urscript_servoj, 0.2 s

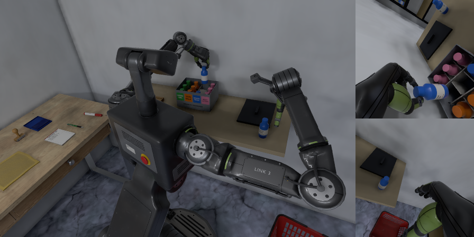R joints 130 85 -90 126 -88 92 -139, 364 -340 263, 1 0 -100, 100 0 1, 96, tips 15 -12 123, 21 106 124, 4 106 125, -13 107 122, -28 104 102. L joints 82 37 -47 72 83 -80 -52, 631 218 218, 39 10 -91, -29 96 -2, 11, tips 16 -28 124, 16 -63 125, 6 -45 63, -10 -43 56, -22 -42 50. Torso joints 405. Base. Camera -358 -537 797, 55 58 -60, 66 -74 -10
servoj([2.2757, 1.4755, -1.5655, 2.1946, -1.5325, 1.6089, -2.4216]) # right
rq_move(0) # right
set_thumb([0.015, -0.012, 0.123]) # right
set_index([0.021, 0.106, 0.124]) # right
set_middle([0.004, 0.106, 0.125]) # right
set_ring([-0.013, 0.107, 0.122]) # right
set_little([-0.028, 0.104, 0.102]) # right
servoj([1.4277, 0.6423, -0.8270, 1.2525, 1.4433, -1.4040, -0.9087]) # left
rq_move(225) # left
set_thumb([0.016, -0.028, 0.124]) # left
set_index([0.016, -0.063, 0.125]) # left
set_middle([0.006, -0.045, 0.063]) # left
set_ring([-0.010, -0.043, 0.056]) # left
set_little([-0.022, -0.042, 0.050]) # left
set_torso([0.405])
set_base([0.000, 0.000, 0.0000])

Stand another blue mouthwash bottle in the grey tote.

servoj([1.3436, 0.6662, -0.8256, 1.3006, 1.4273, -1.3453, -0.9154]) # left
rq_move(255) # left
set_thumb([0.018, -0.044, 0.120]) # left
set_index([0.017, -0.047, 0.119]) # left
set_middle([0.006, -0.045, 0.064]) # left
set_ring([-0.011, -0.043, 0.056]) # left
